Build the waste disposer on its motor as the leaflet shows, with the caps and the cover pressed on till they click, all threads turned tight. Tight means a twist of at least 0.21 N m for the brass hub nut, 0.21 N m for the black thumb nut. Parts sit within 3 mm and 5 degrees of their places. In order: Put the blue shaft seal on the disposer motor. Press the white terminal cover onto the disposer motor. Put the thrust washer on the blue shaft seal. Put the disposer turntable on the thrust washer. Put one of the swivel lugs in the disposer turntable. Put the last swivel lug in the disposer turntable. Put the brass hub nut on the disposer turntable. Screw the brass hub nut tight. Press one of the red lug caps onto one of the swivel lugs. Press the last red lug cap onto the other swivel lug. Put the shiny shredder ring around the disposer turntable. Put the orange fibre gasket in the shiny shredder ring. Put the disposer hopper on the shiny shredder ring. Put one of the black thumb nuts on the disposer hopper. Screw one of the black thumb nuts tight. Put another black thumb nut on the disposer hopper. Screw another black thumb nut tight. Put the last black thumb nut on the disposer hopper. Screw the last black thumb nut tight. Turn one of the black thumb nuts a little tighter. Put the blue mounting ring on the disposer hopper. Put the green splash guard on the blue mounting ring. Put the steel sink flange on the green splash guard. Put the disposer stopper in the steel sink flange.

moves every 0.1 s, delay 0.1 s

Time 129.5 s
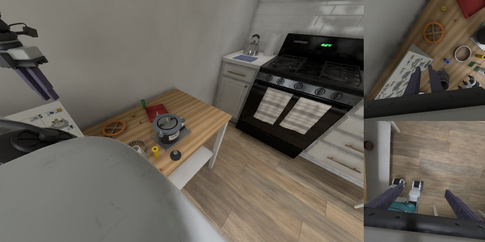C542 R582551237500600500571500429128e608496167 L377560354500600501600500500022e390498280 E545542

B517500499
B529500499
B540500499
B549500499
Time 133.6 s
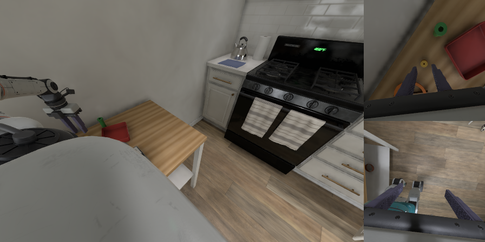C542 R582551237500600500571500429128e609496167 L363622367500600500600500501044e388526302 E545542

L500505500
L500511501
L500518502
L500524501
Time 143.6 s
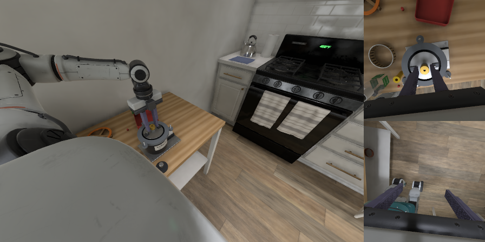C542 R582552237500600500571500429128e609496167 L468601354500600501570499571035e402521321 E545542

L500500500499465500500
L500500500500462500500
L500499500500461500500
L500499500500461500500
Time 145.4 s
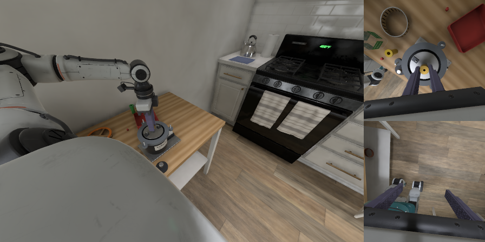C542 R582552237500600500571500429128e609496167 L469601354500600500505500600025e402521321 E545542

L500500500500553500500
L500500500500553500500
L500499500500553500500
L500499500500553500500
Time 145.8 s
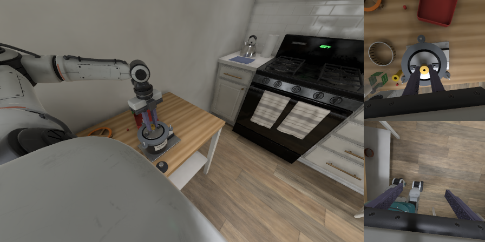C542 R582552237500600500571500429128e609496167 L469601354500600500575500566025e402522321 E545542

L500499500501553500500
L500499500501553500500
L501499501500553500500
L501499501500553500500
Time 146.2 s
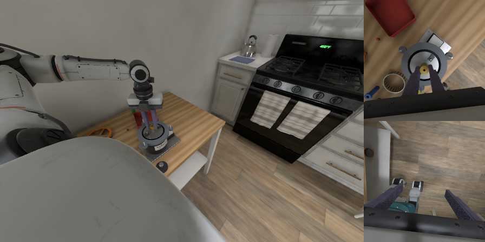C542 R582552237500600500571500429128e609496167 L468601354500600500600500491025e402521321 E545542

L501499501501553500500
L501499500501553500500
L501499500501553500500
L502499500501554500500
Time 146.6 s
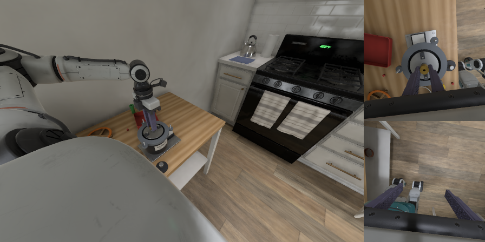C542 R582552237500600500571500429128e609496167 L468601354500600500562500422025e402522321 E545542

L502499500501554500500
L502499500501553500500
L502499500500553500500
L502499499500553500500
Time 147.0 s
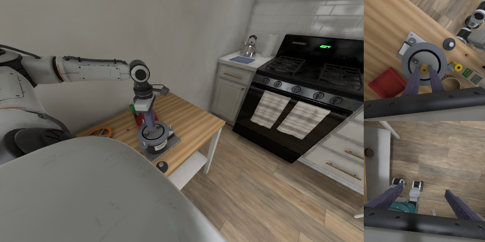C542 R582552237500600500571500429128e609496167 L468601354500600500485500401025e402522321 E545542

L502499499501553500500
L502499499500553500500
L502499499500553500500
L501499499500554500500
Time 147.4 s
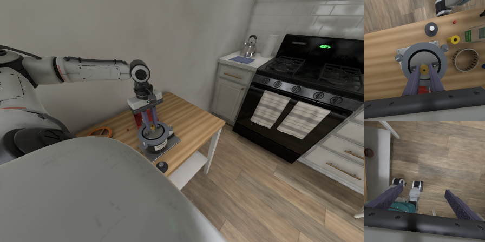C542 R582552237500600500571500429128e609496167 L468601355499600500418500442025e402523321 E545542

L501499498500554500500
L501499498500553500500
L501499498500553500500
L501499498500553500500
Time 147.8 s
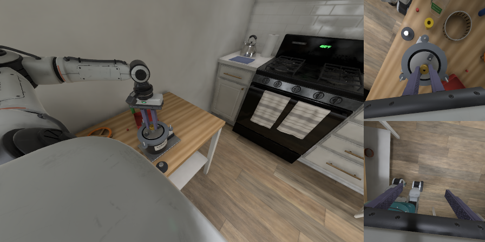C542 R582552237500600500571500429128e609496167 L468601355500600500402500520025e402523321 E545542

L500499498500549500500
L500499498500531500500
hold
hold
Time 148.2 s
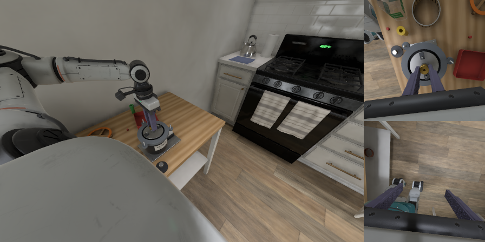C542 R582552237500600500571500429128e608496167 L468601355500600500435500576025e402523321 E545542

hold
L500499499500500501510
hold
hold
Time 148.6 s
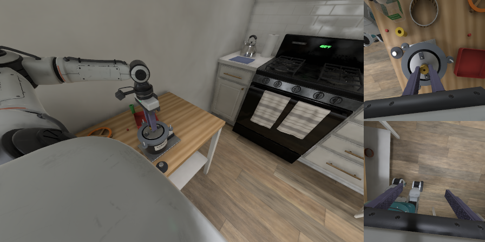C542 R582552237500600500571500429128e609496167 L469601355500600500437500578025e402523321 E545542

hold
hold
hold
hold
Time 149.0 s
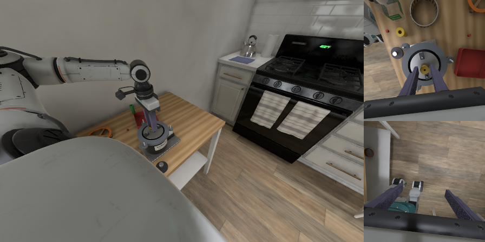C542 R582552237500600500571500429128e609496167 L469601355500600500437500577035e402523322 E545542

hold
L500501500500488500500
L500501500500466499500
L500500500500452499500
L500500499500448500500
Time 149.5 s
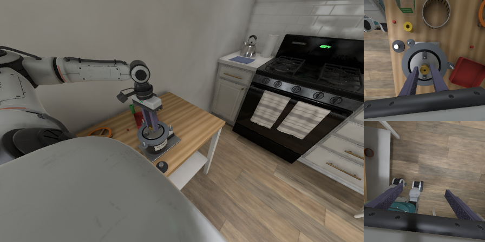C542 R582552237500600500571500429128e609496167 L468601355500600500414500552035e402523321 E545542

L500500500500447500500
L500500500500447500500
L500500500500447499500e500503500
L500500500500447499500
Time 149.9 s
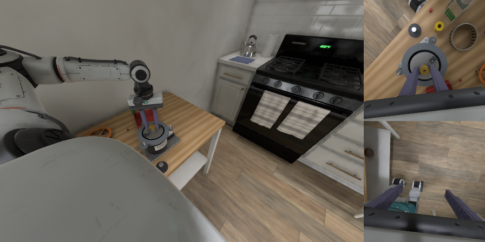C542 R582552237500600500571500429128e609496167 L468601354500600500403500474035e402523322 E545542

L500500500500447500500
L500500500500447500500
L500500500500447500500
L500499500500447500500
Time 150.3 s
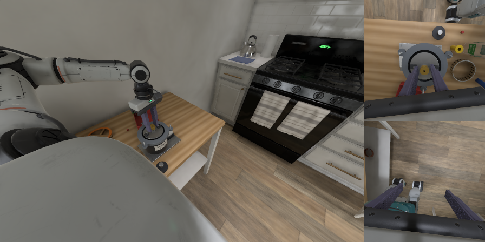C542 R582552237500600500571500429128e608496167 L469601354500600501452500412035e402523321 E545542

L500500500500446500500
L500500500500447499500
L500500500500447499500
L500500500499447500500
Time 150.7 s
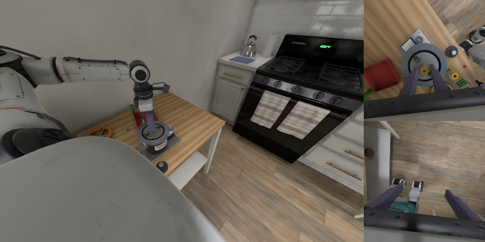C542 R582552237500600500571500429128e609496167 L469601355500600501531501405035e402523321 E545542

L500500500499447500500
L500500500500447500500
L500500500500447500500
L500500500500447499500
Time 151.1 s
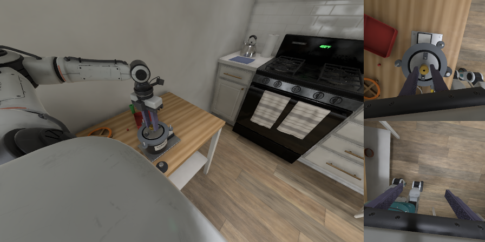C542 R582552237500600500571500429128e609496167 L469601354499600500591501458035e402523322 E545542

L500500500500447499500
L500500499500447500500
L500500500500447500500
L500500500500447500500
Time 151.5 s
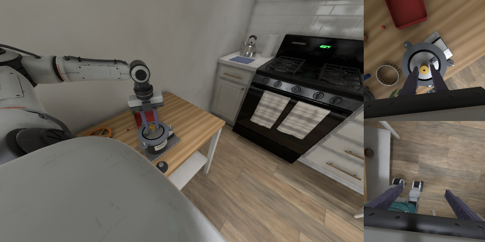C542 R582552237500600500571500429128e609496167 L469601354500600500593500537035e402522321 E545542

L500500500500447499500
L500500500500447499500
L500500500500447500500
L500500500500447500500
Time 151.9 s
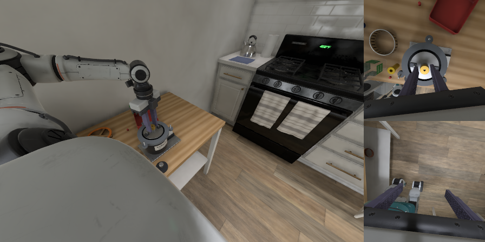C542 R582552237500600500571500429128e609496167 L468601354500600500537500593035e402521321 E545542

L500500500500459500500
L500500500500480500500
hold
hold
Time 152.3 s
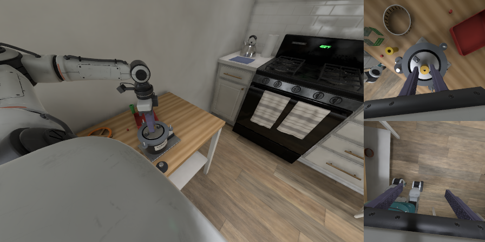C542 R582552237500600500571500429128e609496167 L468601354500600500490500600035e402521322 E545542

L500500500500501500465
hold
hold
hold
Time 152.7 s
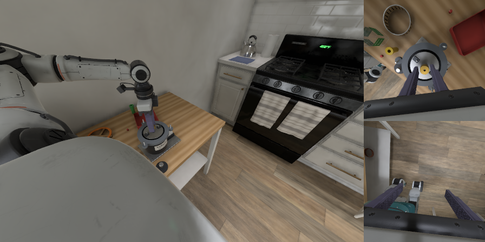C542 R582552237500600500571500429128e609496167 L468601354500600500490500600035e402521322 E545542

hold
hold
L500500499500504500500
L500500499500522500500
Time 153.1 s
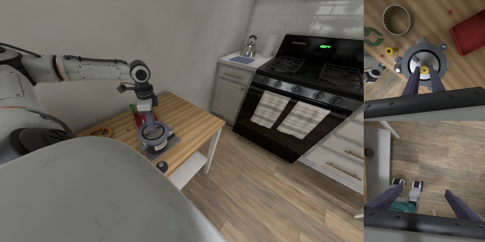C542 R582552237500600500571500429128e609496167 L468601355500600500491500600026e402521322 E545542

L500500499500542500500
L500500499500552500500
L500500500500554500500
L500500500500553500500
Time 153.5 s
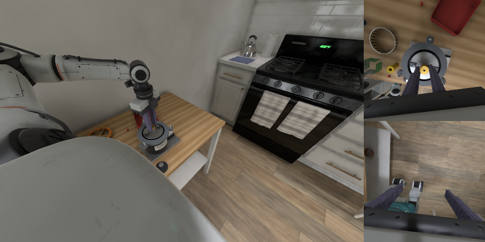C542 R582552237500600500571500429128e609496167 L468601354500600500552500585026e402521321 E545542

L500500500500553500500
L500500500500553501500
L500500500500553501500
L500500500500553500500
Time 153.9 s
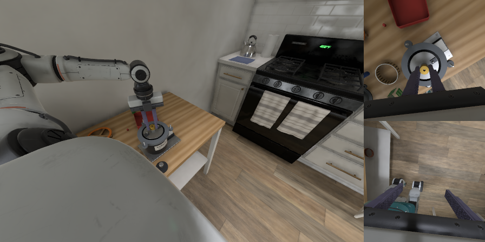C542 R582552237500600500571500429128e609496167 L468601354500600500598500521026e402522321 E545542

L501500500500553500500
L501500500500553500500
L501500500500553500500
L501500500500554500500
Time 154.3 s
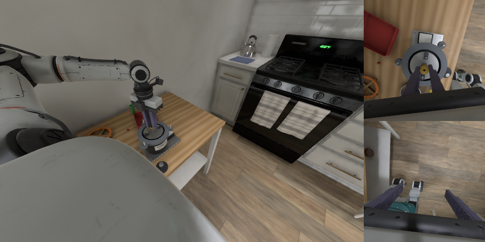C542 R582552237500600500571500429128e609496167 L468601354500600500583500444025e402522321 E545542

L501500500500554500500
L501500500500553500500
L501500500500553500500
L502499500500553500500
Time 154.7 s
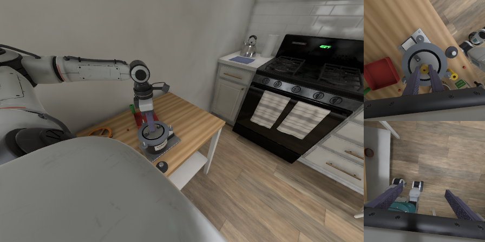C542 R582552237500600500571500429128e609496167 L468601355500600500515500401025e402522321 E545542

L502499499500553500500
L502499499500553500500
L501499499500553500500
L501499499500554500500
